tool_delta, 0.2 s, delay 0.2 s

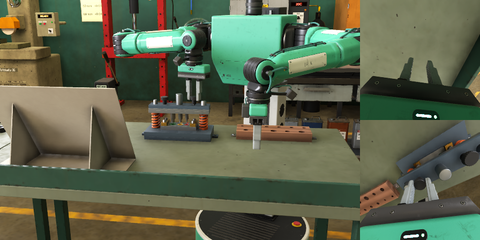R 48 320 1467, 0 100 0, -87 0 49, 26. L 216 380 1105, 0 100 0, -18 0 -98, 32. Base. Camera 474, 0 27 96, 100 2 0

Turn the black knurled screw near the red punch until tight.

R501500499500499600474 L500500500 B500500500
